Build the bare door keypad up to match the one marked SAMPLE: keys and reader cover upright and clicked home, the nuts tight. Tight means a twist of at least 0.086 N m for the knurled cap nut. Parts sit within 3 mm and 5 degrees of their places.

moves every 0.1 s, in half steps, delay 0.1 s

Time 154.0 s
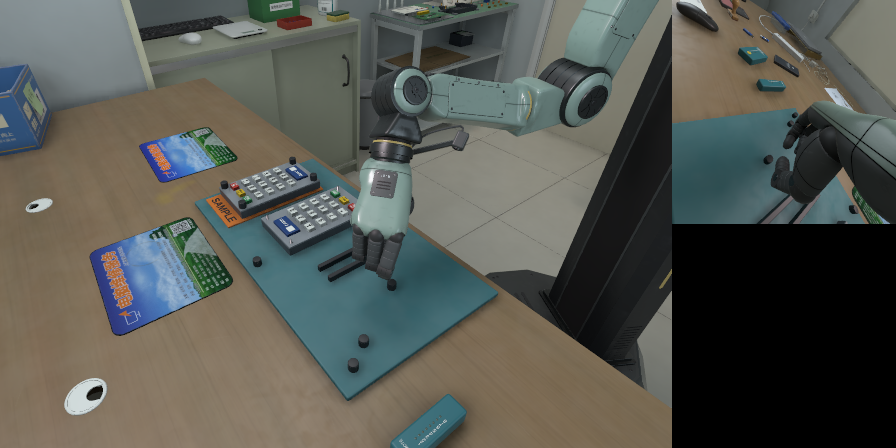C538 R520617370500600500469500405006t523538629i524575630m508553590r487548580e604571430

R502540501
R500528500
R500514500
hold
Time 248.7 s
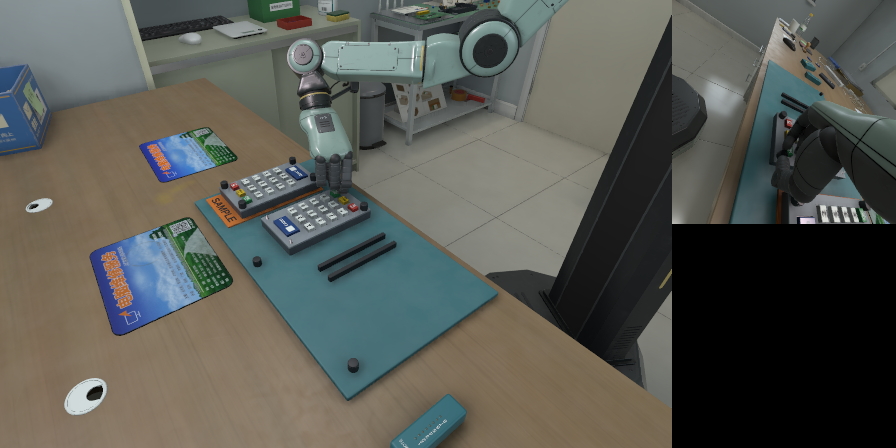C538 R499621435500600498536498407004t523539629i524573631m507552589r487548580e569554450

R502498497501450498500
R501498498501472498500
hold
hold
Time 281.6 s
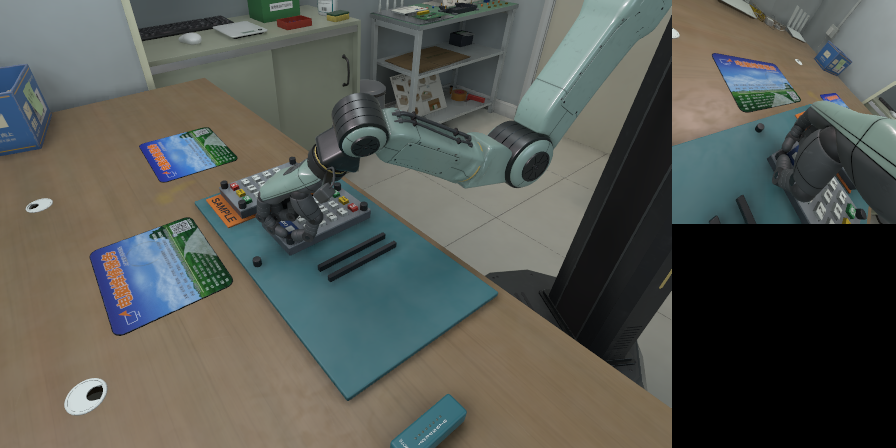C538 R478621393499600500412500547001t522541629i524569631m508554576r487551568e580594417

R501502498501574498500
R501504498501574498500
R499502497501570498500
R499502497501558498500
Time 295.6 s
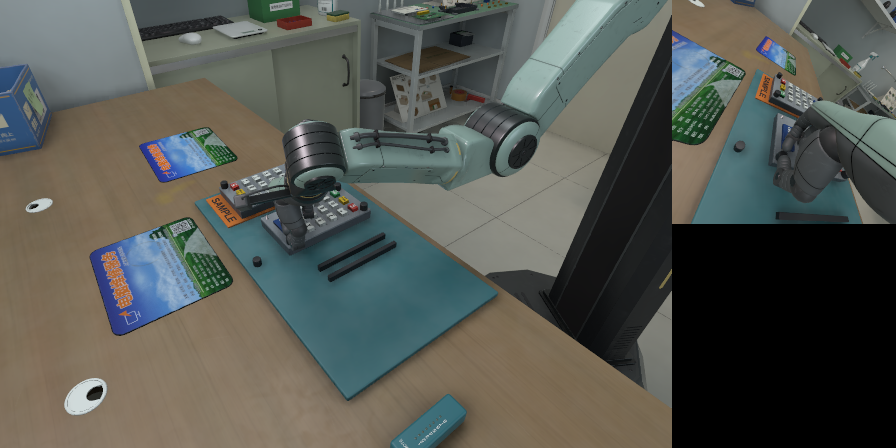C538 R479621393499600500474499596001t521541629i524569631m508554576r487552568e567580406

hold
hold
R498502499500496500500t502506497i501495497
R498502499500486500500t501503499i500498499
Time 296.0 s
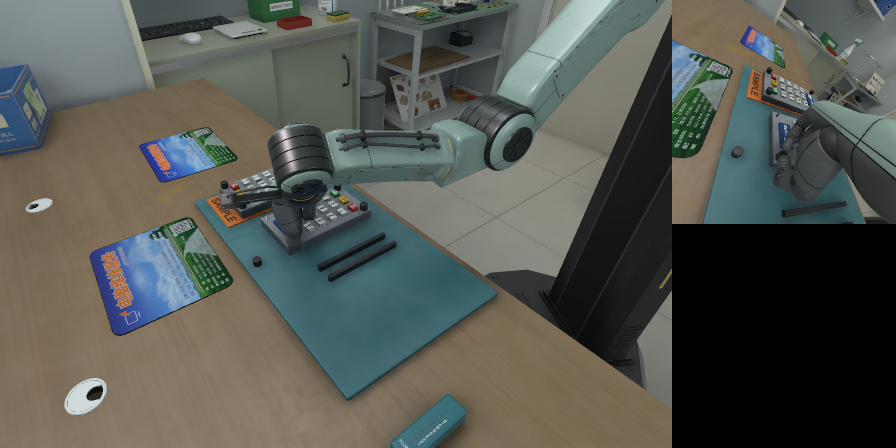C538 R479621393500600500483500598001t521541629i524569631m508554576r487552568e563576404

R498502499500462500500t500499500i500501500
R497502501501438498500
R499502502501428498500t500498500i500501500
R499500502500424500500t500498500i500501500
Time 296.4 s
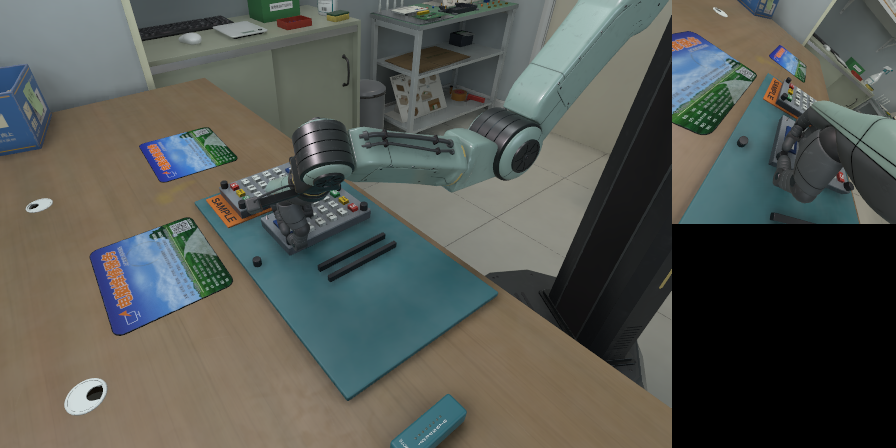C538 R478621393500600500451500587002t521541629i524570631m508554576r487552568e569583407

R499500502499424502500t500498500i500502500
R499500502499426502500t500499500i500503500m500499502r500499502
R499500502500426500500m500499507r500498506
R499500502500428500500t501500500r500497508
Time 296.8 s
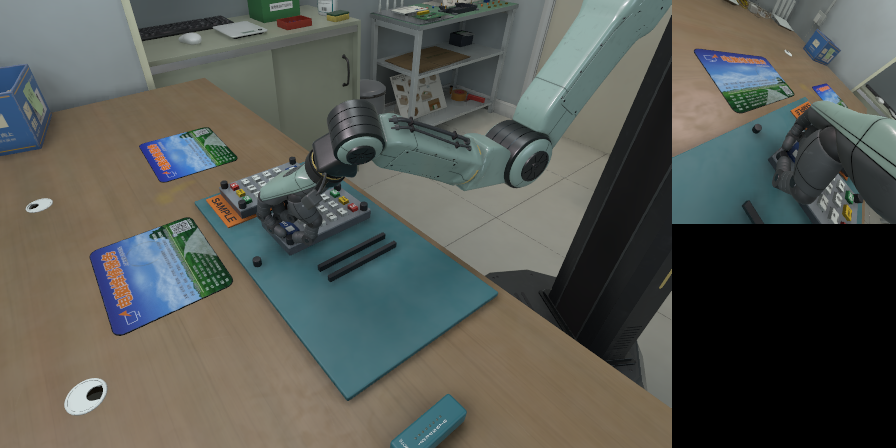C538 R478621393500600500411500546005t521539629i524572631m508554577r487551569e579593416

R497500501499430502500t501501500m500500507r500498508
R497502501497432501500m500500507r500499506
R499500502498434499500m500499506
R499500502500434500500r500500502
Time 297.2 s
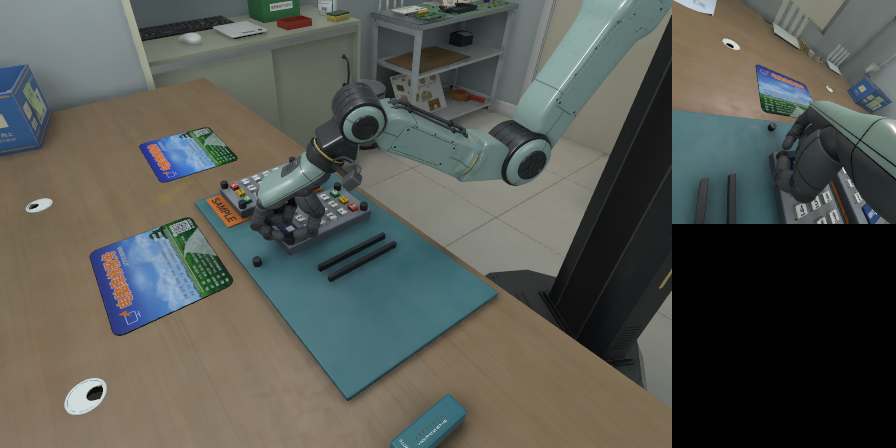C538 R478621393500600501400500495004t522540629i524573631m508553587r487548578e583596423

R497500501497434501500m500500502
R498500499498434499500
R498500499498432499500
R497500501498432499500
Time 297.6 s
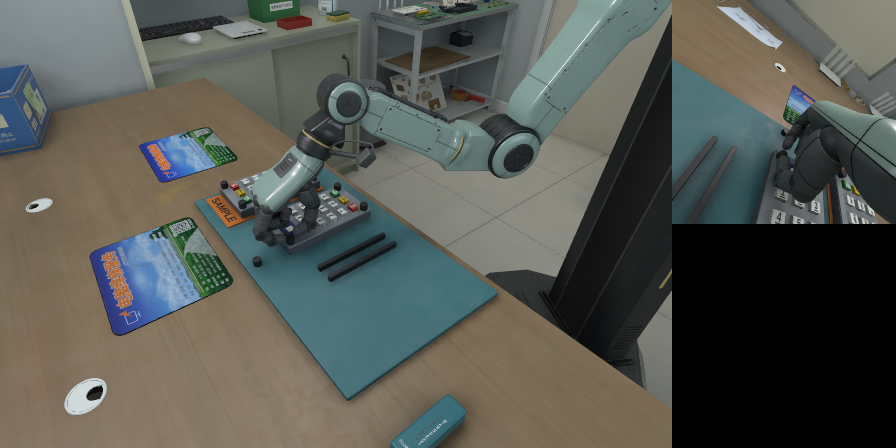C538 R478621393500600501415501447004t522540629i524573631m508553589r487548579e580595429

R497500501498432499500
R498500499498428499500
R498500499498426499500
R498498499498426499500
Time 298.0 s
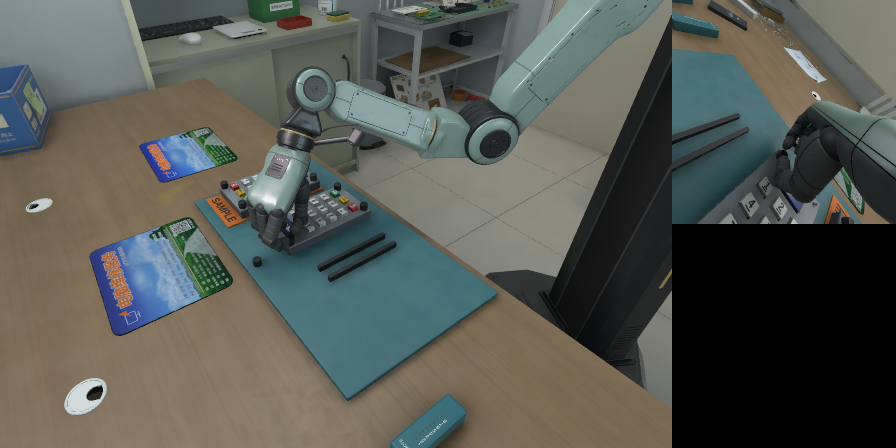C538 R477621393499600501455500411004t522540629i524573631m508553589r487548580e570590432

R499498497499426497500
R501498498501428498500
R501498498500432500500
R501498498500436500500
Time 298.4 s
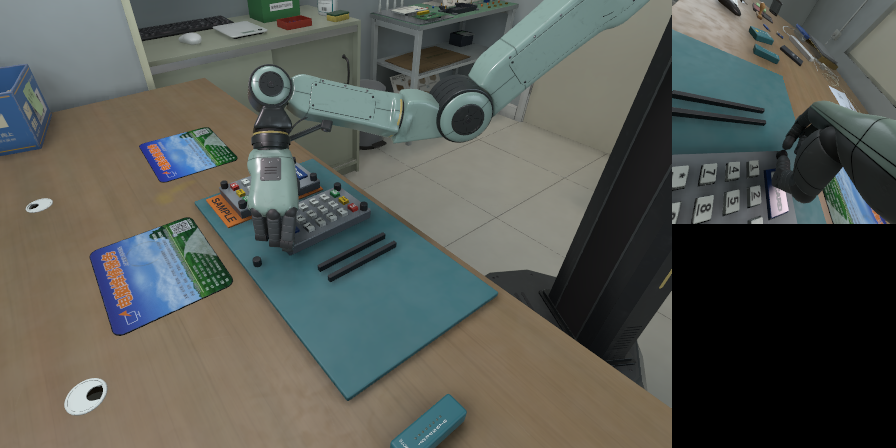C538 R477621392499600501509501400004t522540629i524573631m508553589r487548580e556577432

R501498498501448498500
R501498498503462499500
R500498500503480499500
hold
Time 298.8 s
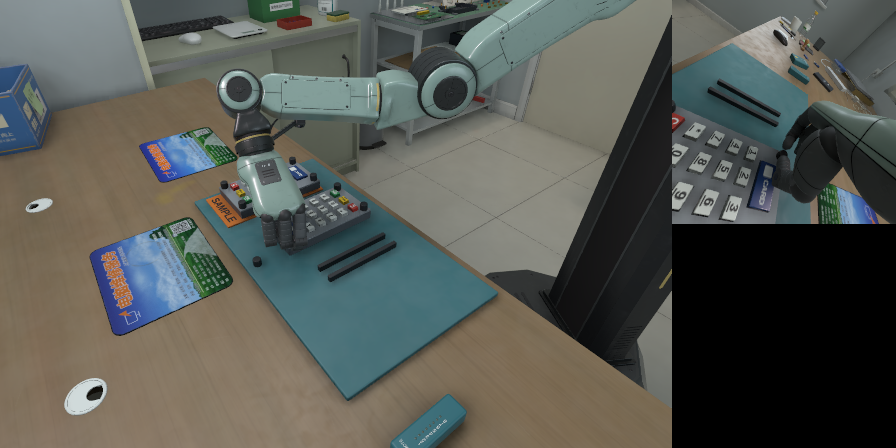C538 R477621392499600501543501410004t522540629i524573631m508553589r487548580e545564429

R500500500500500500500
hold
R500500500t501501500i500498500
R500500500500504500500t500505500i500495500
R499500502500510500500i500495500
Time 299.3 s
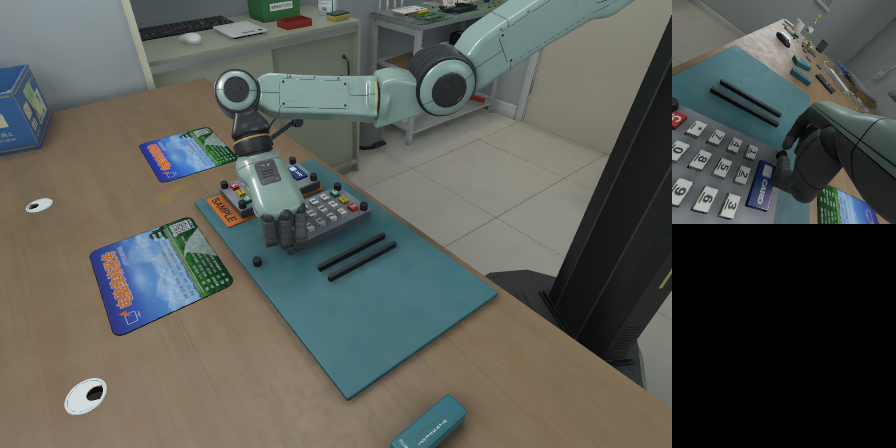C538 R477621392499600501544501410004t522540629i524573631m508553589r487548580e544563428

R499500502498530499500t500504500i501495500
R499502502498550499500t500501498i500497498
R499502502497562501500t501502498i501496498m500500498r500500498
R501502503499568502500m500500497r500500497
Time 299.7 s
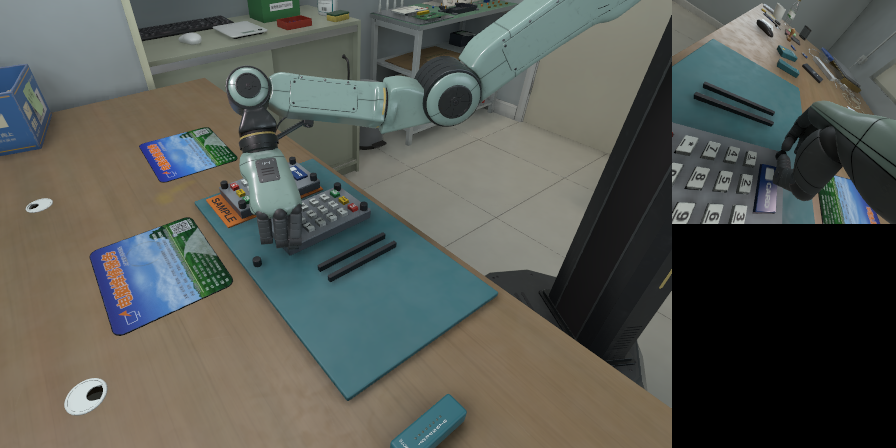C538 R477621392500600501523501403000t522542629i524570631m508553589r487548580e550570430

R501502503500572500500t501504498i501496498m500500496
R501502503500576500500t501505498i500495498m500500497r500501497
R501502503500576500500t501506498m500500497
R501502503499574502500t501506497i501494497r500501498
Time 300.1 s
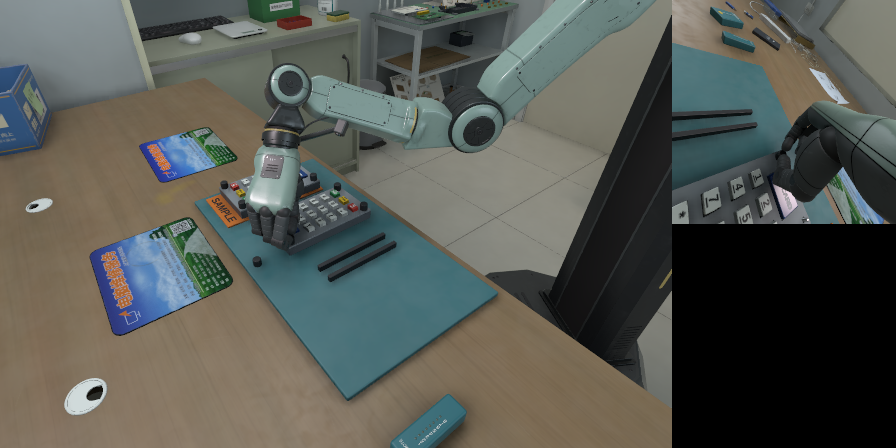C538 R477621393500600500469501405000t522542629i524569631m508553585r487549576e564585432

R502502501499572502500
R502502501500570500500t501508496i501493496m500500498r500500498
R502502501502568501500
R502502501502568501500t502509496i502492496m500500498r500500498
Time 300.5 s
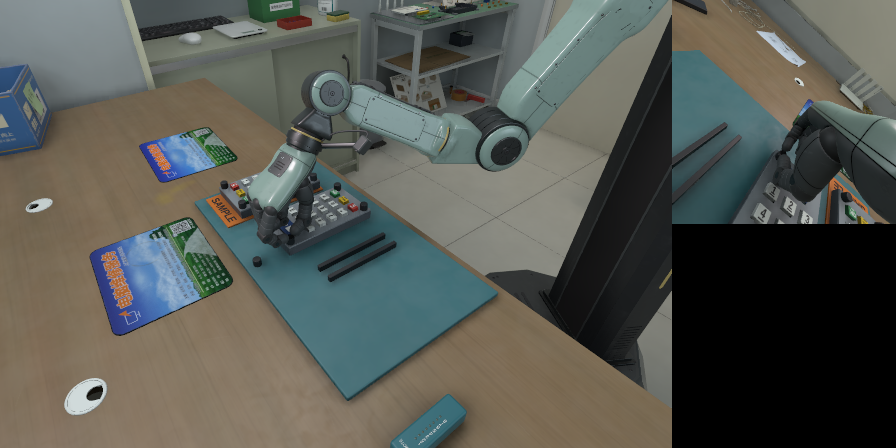C538 R477621393500600500424500435000t522542629i524569631m508553583r487550574e576593430

R502502501502566501500
R502502501502566501500t502510495i502491495m500500498r500501498
R501502498500566500500
R501502498500566500500t502511495i501489495m500500498
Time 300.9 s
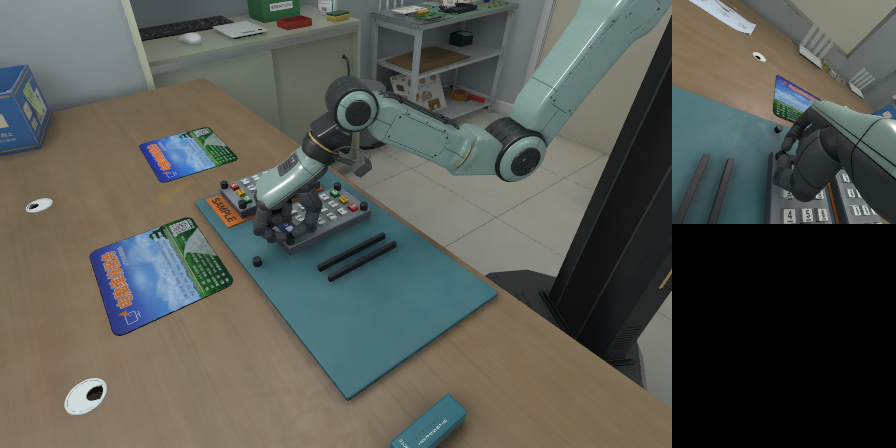C538 R478621394500600500402500481000t522542629i525569631m508553581r487550572e583597426

R501502498502568501500
R501502498503570499500t503513494i502489494r500500499
R501504498503570499500
R501504498503572499500t503514493i503488493m500501498r500500498
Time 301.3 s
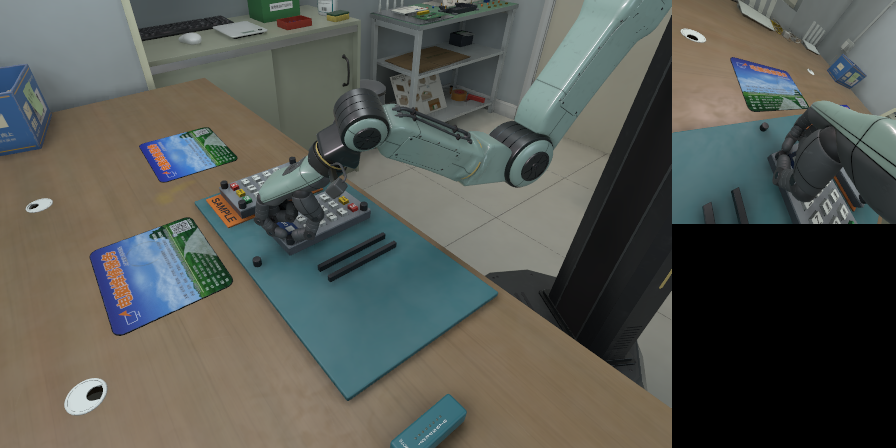C538 R478621394500600499406500533000t522542629i524569631m508553579r487551571e582595420

R501502498501574498500
R499502497500576500500t503515492i502487492r500501499
R498504496500574500500
R499502497501572498500
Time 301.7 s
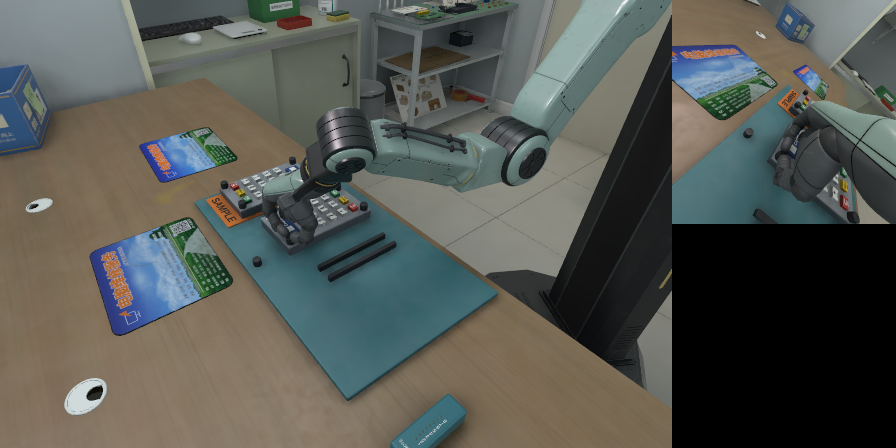C538 R479621393499600499438500578001t521542629i526569631m508554577r487551569e574588411

R499502497501562498500t504516492m500500499r499500499
R499502497501546498500
R498502499501524498500
R498502499501508498500
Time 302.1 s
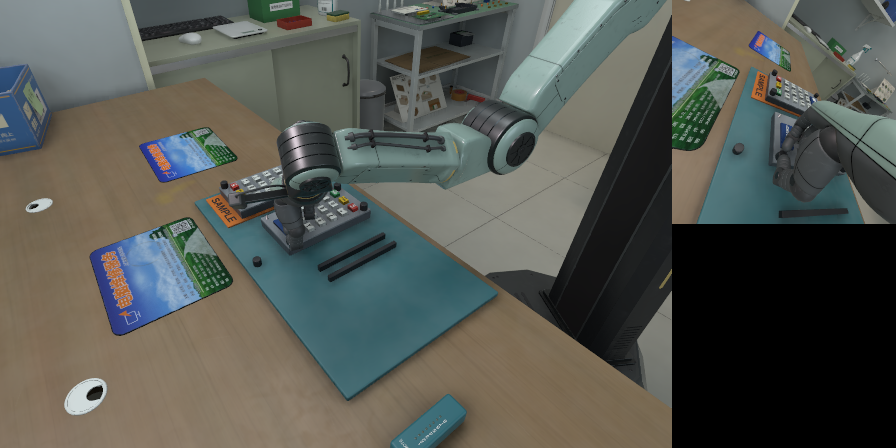C538 R479621393499600500479500598001t522542629i524569631m508554577r486551568e565578405

hold
R498502499501500498500
hold
hold
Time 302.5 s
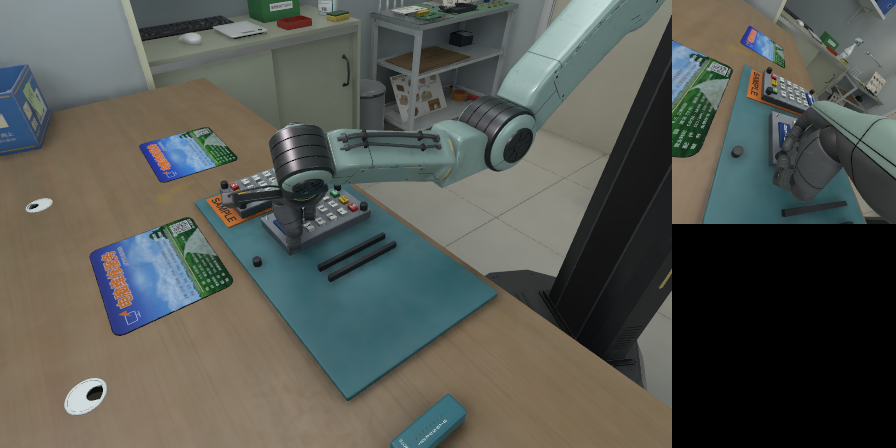C538 R479621393499600500483500599001t522542629i524569631m508554577r486551568e563576404

R497502501500494500500t503512494i502489494m500500499
R497502501500486500500t501504498i501496498m500500499
R497502501501464498500t500499500i500501500m500500501
R496502500501442498500m500500501
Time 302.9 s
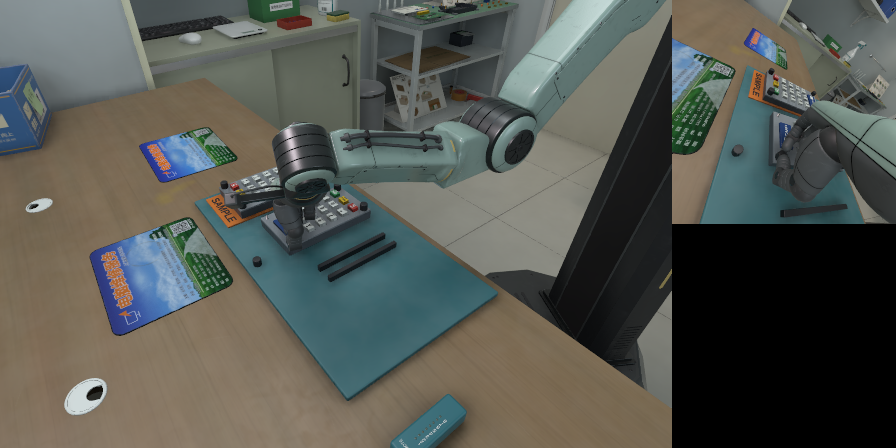C538 R479621393499600500478500598001t522542629i524569631m508554576r486551568e565578405

R497502501500430500500t500499500i500502500
R499502502500426500500t500498500
R501502503500426500500t500497500i500503500
R499500502500428500500m500500501r500499501
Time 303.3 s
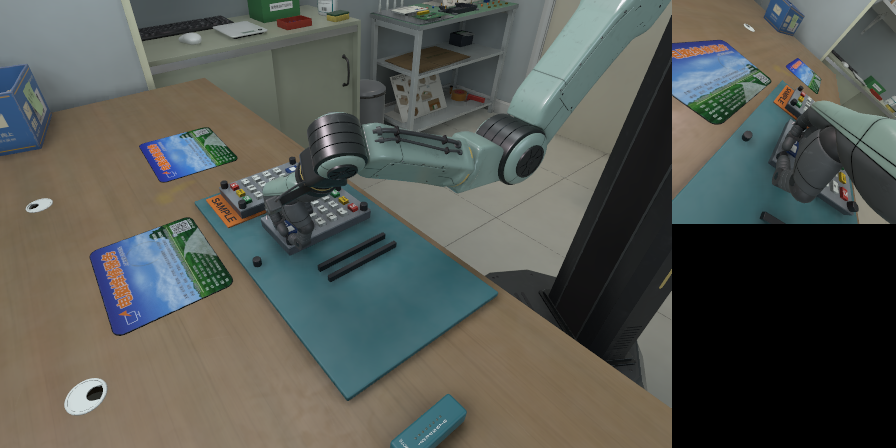C538 R478621393500600500434500575003t522540629i524571631m508554577r486551568e574588411

R497500501500430500500t500499500m500499506r500498506
R497500501499430502500t500501500m500500507r501497508
R500502500499432502500m500500507r501498508
R500500500500434500500m499500506r501500506
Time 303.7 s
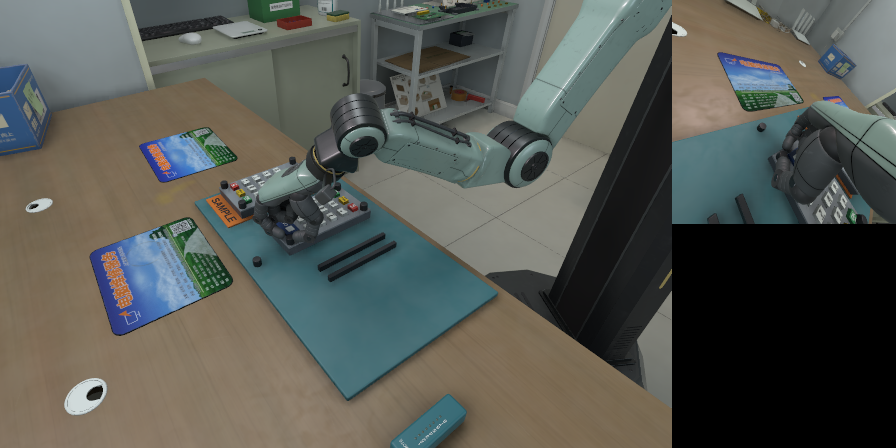C538 R478621393500600501405500531005t522538629i524573631m508553582r486549573e582595419

R497500501498434499500m499499505
R497500501497436501500m500499504r500500502
R499500502497436501500
R500500500500436500500
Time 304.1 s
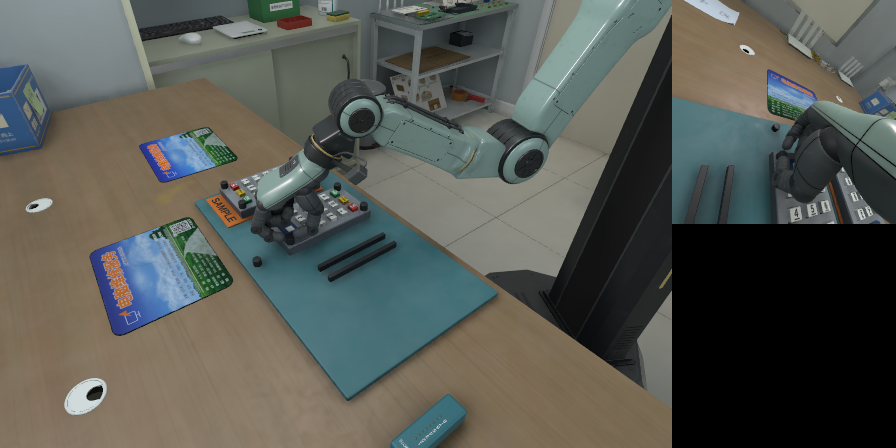C538 R477621393500600501402500481004t522539629i524573631m508552589r487549579e583596426

R498500499500436500500
R498500499498434499500
R498500499498434499500
R498500499498432499500
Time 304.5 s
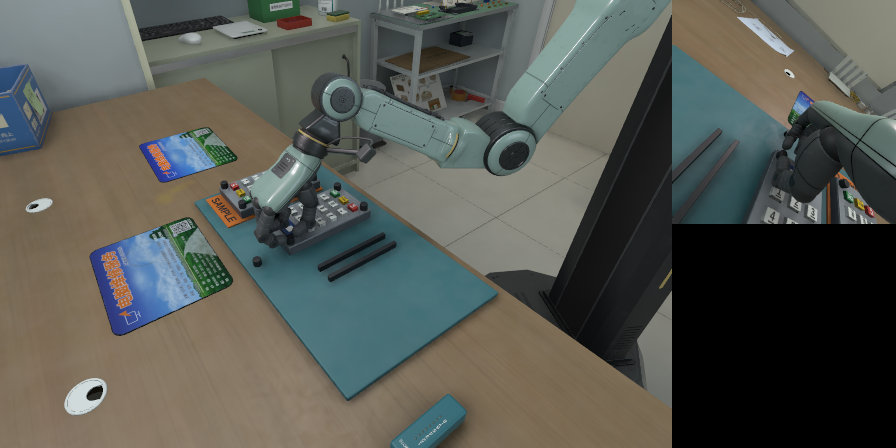C538 R477621393499600501422500437004t522539629i524573631m508552589r487548579e577594430

R498500499498430499500
R498500499499428497500
R498498499499428497500
R499498497498428499500
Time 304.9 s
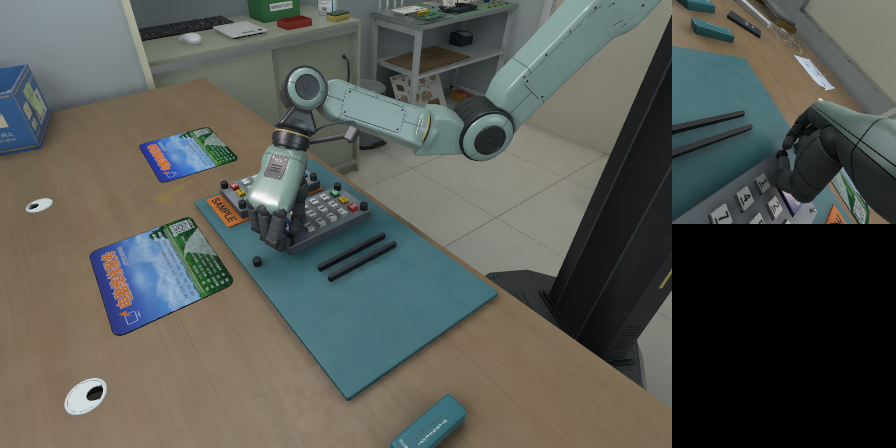C538 R477621393499600501465501406004t522539629i524573631m508552589r487548579e566586432

R501498498500432500500
R501498498501436498500
R501498498501448498500
R500498500500462500500
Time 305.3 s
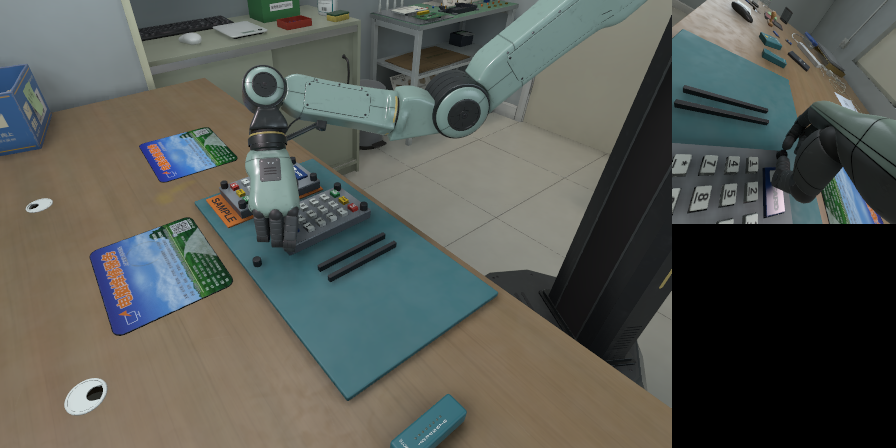C538 R477621392499600501517501401004t522539629i524573631m508552589r487548579e552573431

R500498500500480500500
hold
hold
hold
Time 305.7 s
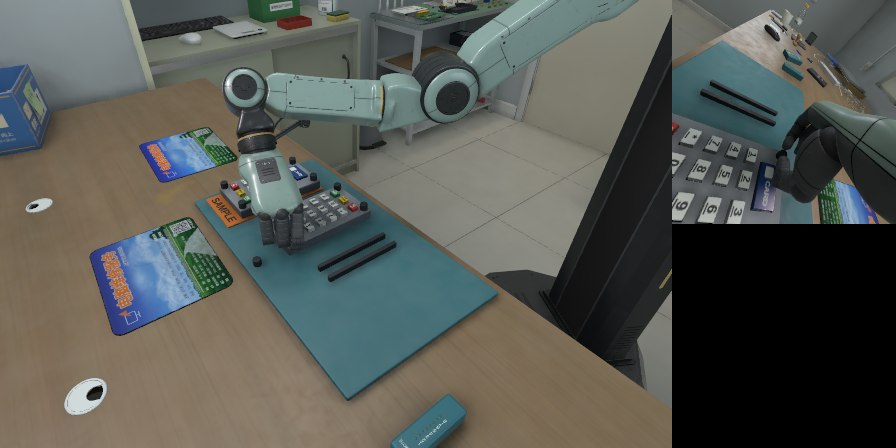C538 R477621392499600500535500406004t522539629i524573631m508552589r487548579e547567430

R500502500500502500500t500503500i500496500
R500502500500510500500t500505500i500495500
R500500500500530500500i500495500
R499500502500552500500t500499499i500499499
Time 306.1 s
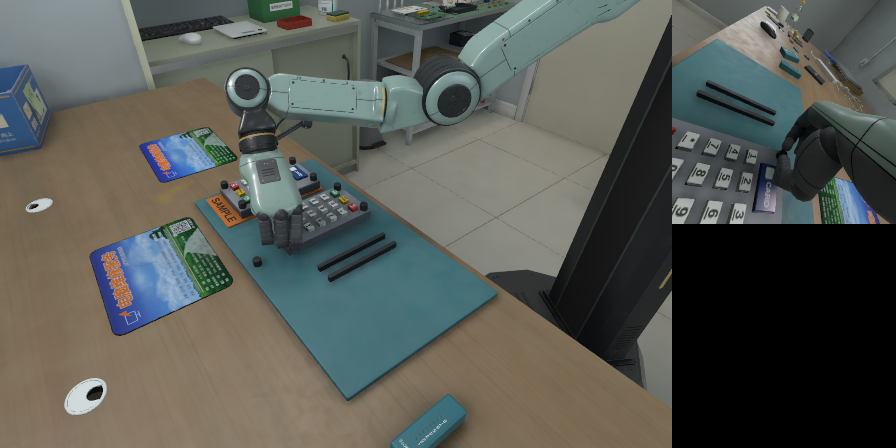C538 R477621392500600501528501404000t522542629i524570631m508552589r487548579e548568430

R501502503500566500500t501503497i501496497m500500499r500500499
R501502503498572499500t501503498m500500497r500500498
R501502503500574500500t501504499i501496499r500501497
R501502503499574502500i500495498m500500497r500501497
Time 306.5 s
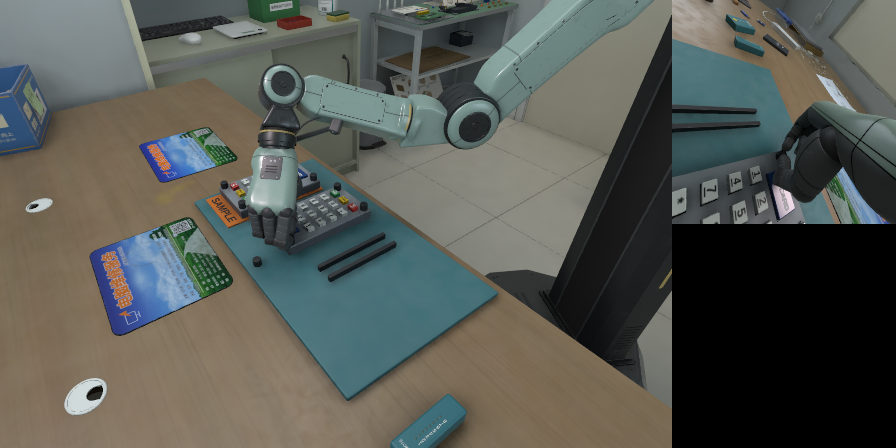C538 R477621392500600500479501402000t522542628i525569630m508552588r487548578e560581432

R501502503499572502500t502505498i501495498m500500497r500501497
R502502501500572500500t502506497i501494497m500500497
R502502501500570500500t502507497m500500497r500500498
R502502501502568501500
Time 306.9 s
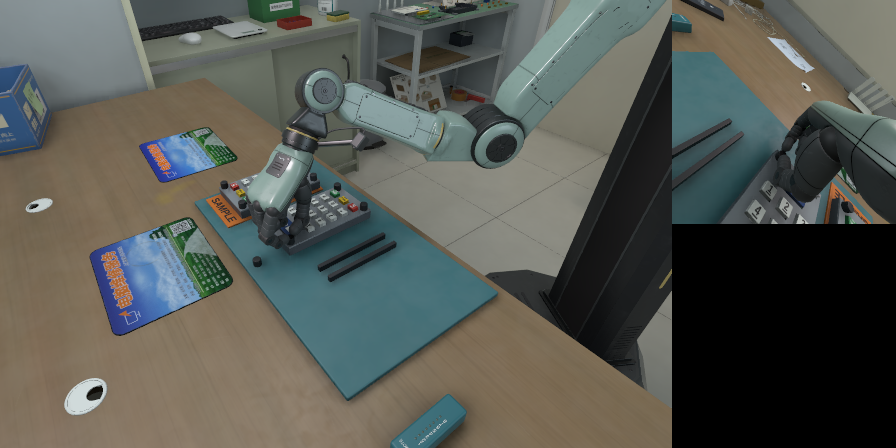C538 R477621393500600500431500428000t521542629i525569630m508552584r487550575e573591431

R502502501502568501500t502508497i501493497m500500498r500500498
R503502499500566500500
R503502499502566501500t503509496i501492497m500501498
R503502499502566501500t504510495i502491496r500501499
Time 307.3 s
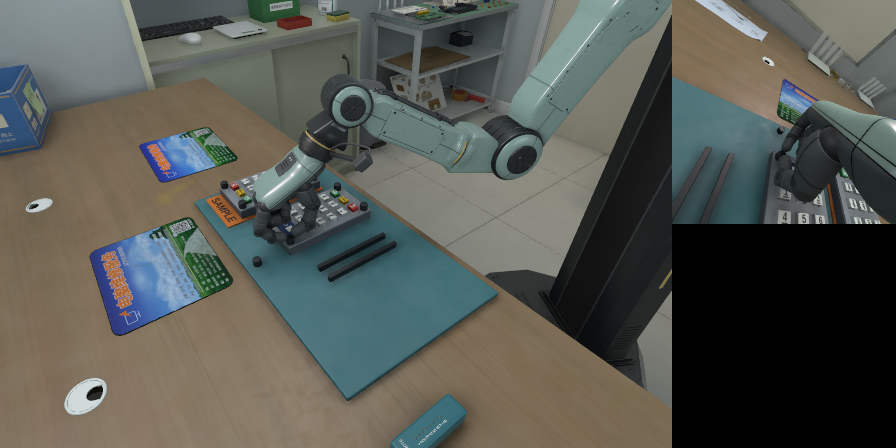C538 R477621394501600500404500471000t520542629i524569631m508552582r487550573e581596428

R504502498502566501500
R502504497502566501500t505512494i502490495m500500499r500501498
R502504497500568500500
R502504497500570500500t505513493i501489494m500500498
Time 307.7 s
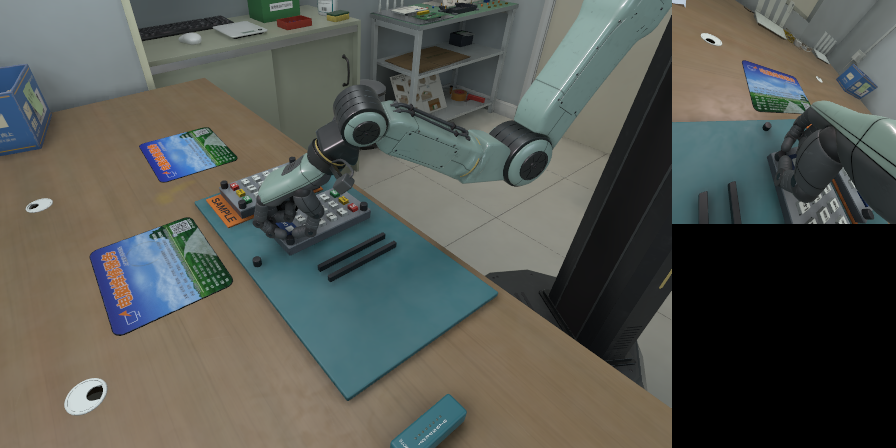C538 R478621394500600499402500521000t519542629i525568631m508553580r487551571e583596422

R500504496503572499500
R500502496503574499500t506515493i502488494r500500499
R500502496501576498500
R500502496501574498500t508516492i503488493m500500499r499501498
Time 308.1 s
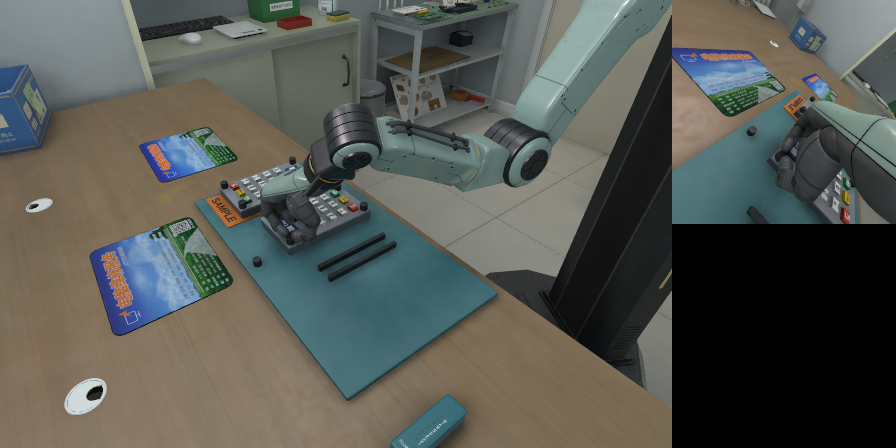C538 R478621394499600499428500569000t518542629i524568631m508553578r487551570e578591414

R500502496501562498500
R499502497501548498500t508517491i502487493m500501498
R498502496503526499500
hold
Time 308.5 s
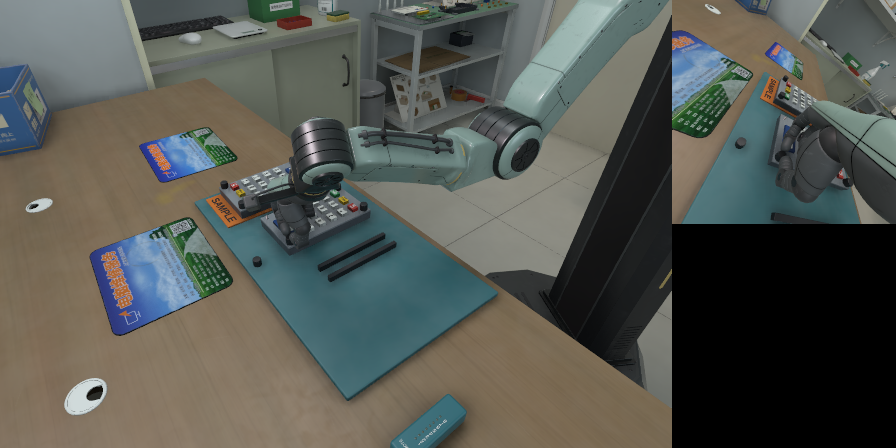C538 R479621393499600500463500593000t518542629i524568631m508554577r486552568e569582407

R498502499500502500500
hold
hold
R498502499501504498500
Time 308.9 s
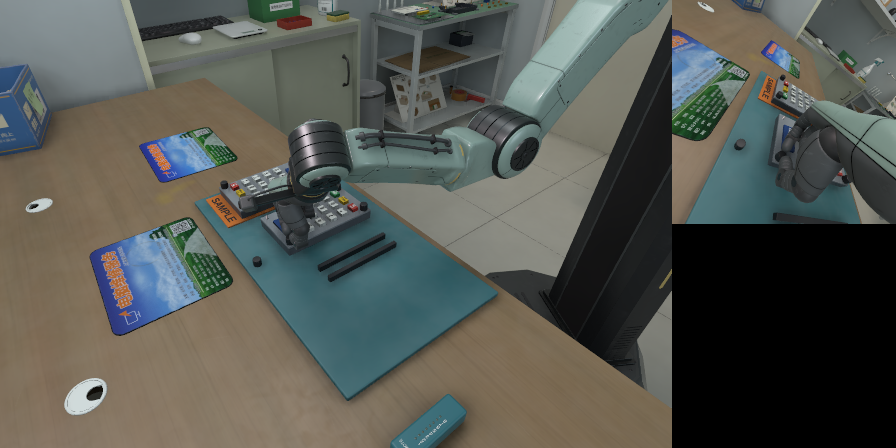C538 R479621393499600500464499593000t518542629i524568631m508554576r486552568e568582406

R499502497501510498500
R498502496498518499500t509517491m500500499r500500499
R497502498498522499500
R497502498500520500500
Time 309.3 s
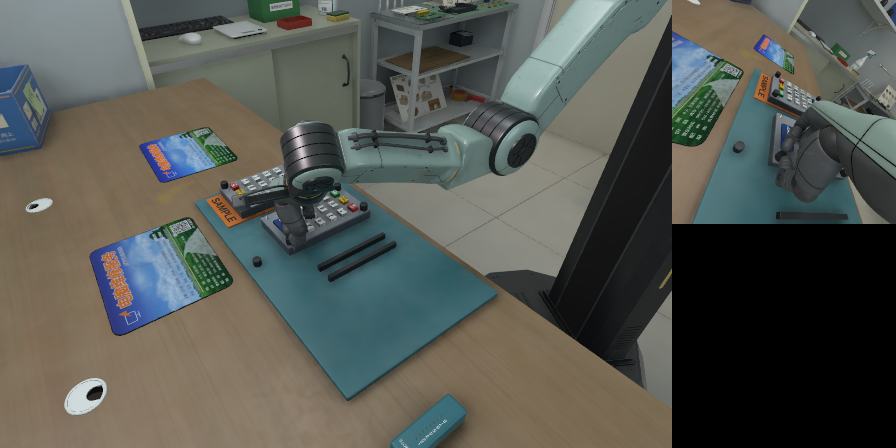C538 R479621393500600500473500596000t518542629i524568631m508554576r486552568e566579405

R498502499500516500500
R498502499500510500500
hold
hold
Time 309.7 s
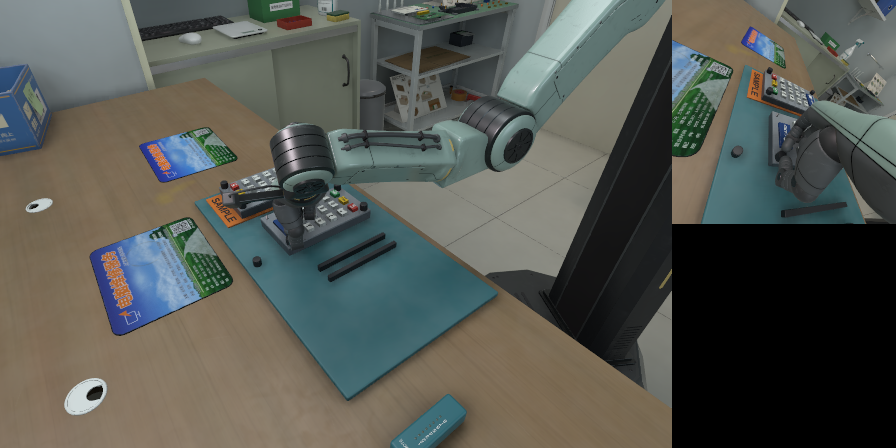C538 R479621393499600500482500598000t518542629i524568631m508554575r486552567e564577404

R497502498t508513493i502490495
R497500498t503505498i501497498
Rt500499500i500501500
R497496498
R498490499
R500486500t500498500i500501500
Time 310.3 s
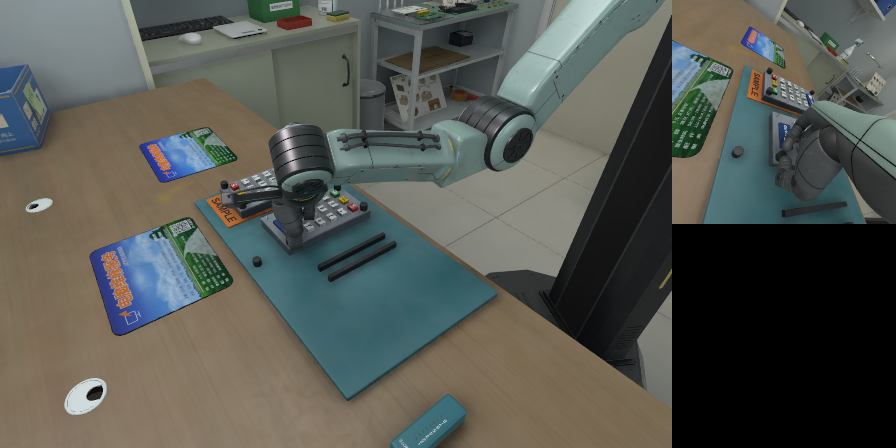C538 R479621393499600500483500598001t519542629i524569631m508554575r486552567e563576404

R498488499501492498500t501497500i500504500m500499503r500499503
R493490496500480500500t502496500i499505500m500499507r501498507
R486494492500456500500t502498500m500500508r501497508
R480496490500432500500t502499500m500500507r500498508
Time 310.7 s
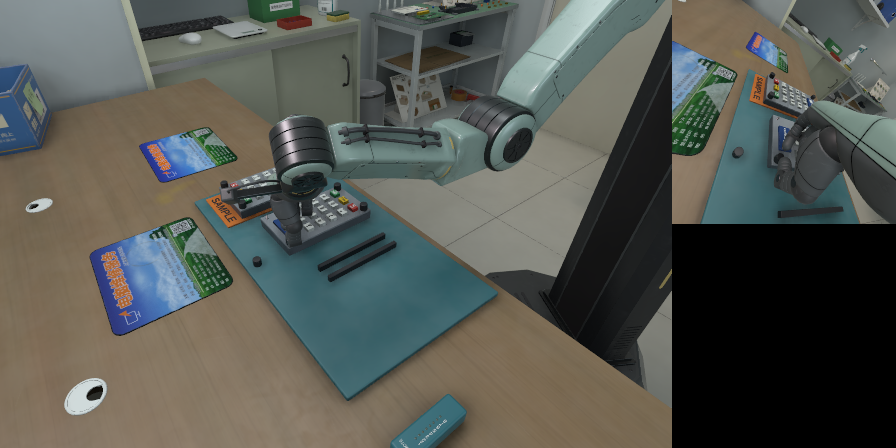C538 R478618392500600500475500597005t519539629i524573631m508553579r486550571e564577404

R477498488500420500500t502500500m499500506r500499505
R475500487500416500500m499499505r500500503
R473500486499416502500m500499504r500500502
R474500489499418502500m500500502
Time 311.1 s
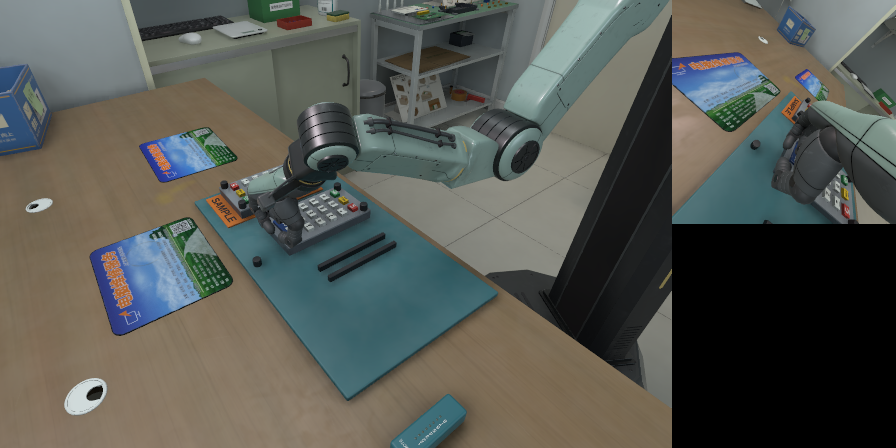C538 R473617390501600501426500568007t522538629i524575631m508553587r487548579e571585410

R477500488497420501500
R479500489497424501500
R478500491497428501500
R478502491497432501500
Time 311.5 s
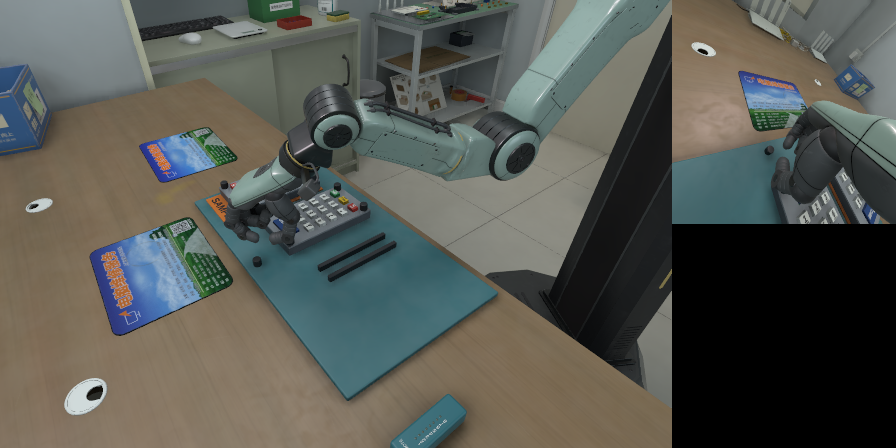C538 R468617387501600501401501513007t522538629i524575631m508553589r486548580e573589417

R482508491497442501500
R485518493497454501500
R490528496497472501500
R496536500497488501500
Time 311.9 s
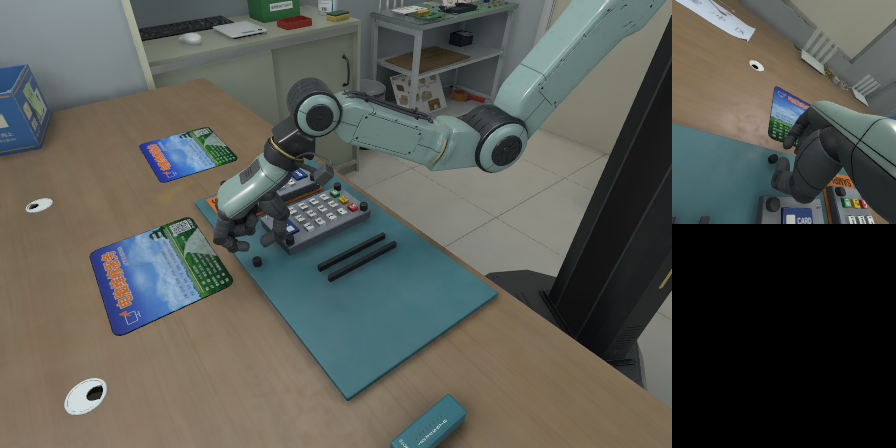C538 R463619385500600501405501469007t522538629i524575631m508553589r486548580e569587422

R500534500
R502524501
hold
R501502498
